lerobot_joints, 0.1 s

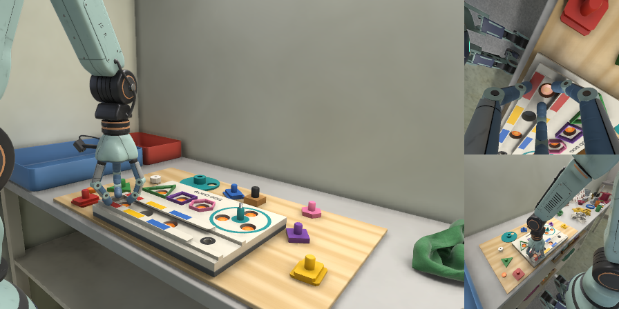R joints -17 1 137 -6 32 21, 274 91 842, -1 0 -100, 100 1 -1, 37, tips 0 -26 147, 23 14 146, -23 13 146. Torso joints 164. Base. Camera -139 -562 1130, 76 60 -24, 62 -78 3
{"j1.pos": -17.2, "j2.pos": 1.2, "j3.pos": 136.7, "j4.pos": -5.7, "j5.pos": 31.9, "j6.pos": 21.4, "grip.pos": 26, "thumb_x.pos": 0.0, "thumb_y.pos": -26.5, "thumb_z.pos": 146.7, "index_x.pos": 23.0, "index_y.pos": 13.6, "index_z.pos": 146.4, "middle_x.pos": -23.3, "middle_y.pos": 13.5, "middle_z.pos": 146.3, "t1.pos": 164.1, "forward.pos": 0.0, "left.pos": 0.0, "turn_left.pos": 0.0}

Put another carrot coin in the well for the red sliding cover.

{"j1.pos": -17.6, "j2.pos": 0.7, "j3.pos": 136.0, "j4.pos": -5.4, "j5.pos": 33.3, "j6.pos": 21.4, "grip.pos": 26, "thumb_x.pos": 0.0, "thumb_y.pos": -26.1, "thumb_z.pos": 146.7, "index_x.pos": 22.7, "index_y.pos": 13.1, "index_z.pos": 146.3, "middle_x.pos": -23.5, "middle_y.pos": 13.5, "middle_z.pos": 146.3, "t1.pos": 164.1, "forward.pos": 0.0, "left.pos": -0.2, "turn_left.pos": 0.0}
